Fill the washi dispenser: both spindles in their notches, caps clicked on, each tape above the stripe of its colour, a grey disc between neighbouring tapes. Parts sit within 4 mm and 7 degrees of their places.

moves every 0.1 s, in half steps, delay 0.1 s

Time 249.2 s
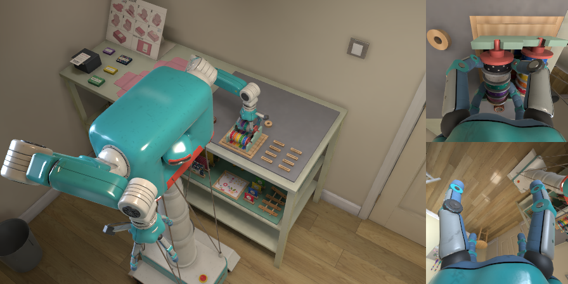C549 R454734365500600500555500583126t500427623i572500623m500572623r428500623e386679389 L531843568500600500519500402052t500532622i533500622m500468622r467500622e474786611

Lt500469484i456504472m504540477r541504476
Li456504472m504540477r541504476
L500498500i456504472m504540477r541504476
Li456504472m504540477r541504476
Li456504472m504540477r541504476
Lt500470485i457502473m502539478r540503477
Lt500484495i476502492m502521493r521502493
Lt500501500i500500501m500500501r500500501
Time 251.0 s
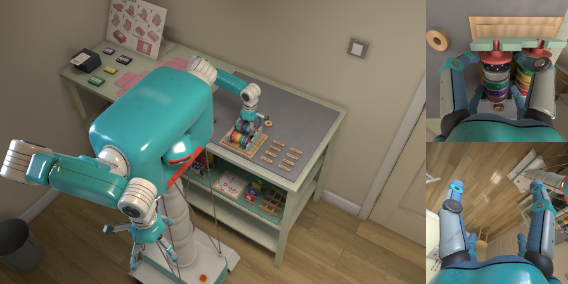C549 R454734365500600500555500583126t500427623i572500623m500572623r428500623e386679389 L531842567499600500519500402077t500545623i545500623m500455623r455500623e474786611

L497448503e502488508
L493454504
L491464505
L491470507
L490470507
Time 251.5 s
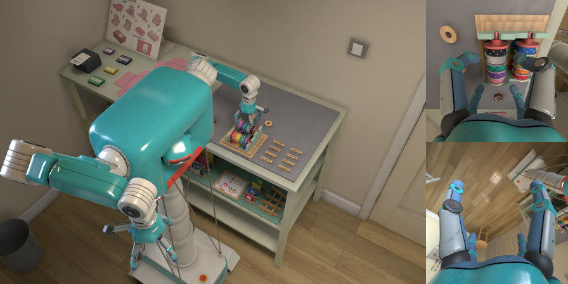C549 R454734365500600500555500583126t500427623i572500623m500572623r428500623e386679389 L530831568499600500519500402076t500545623i545500623m500455623r455500623e474783613

L494468510502500499500e513438532
L494468510e548354561
L493470510e577288561
L490482503499500502500e573330530
L495492497497500503500e537426504
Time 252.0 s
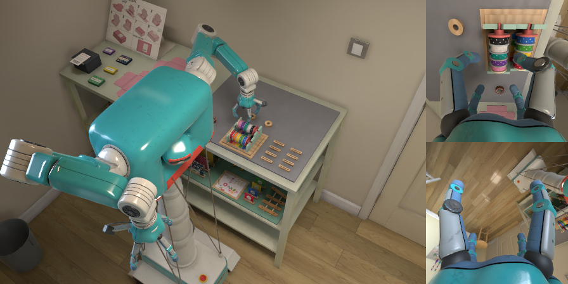C549 R454734365500600500555500583126t500427623i572500623m500572623r428500623e386678389 L528824571499600502519502402076t500545623i545500623m500455623r455500623e483754623

L499496498
hold
hold
hold
hold
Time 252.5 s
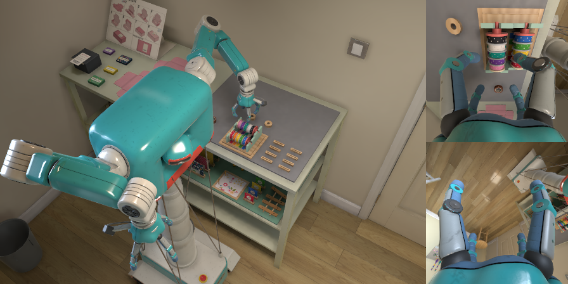C549 R454734365500600500555500583126t500427623i572500623m500572623r428500623e386679389 L528823570498600500519500402076t500545623i545500623m500455623r455500623e487745624

hold
hold
hold
hold
hold
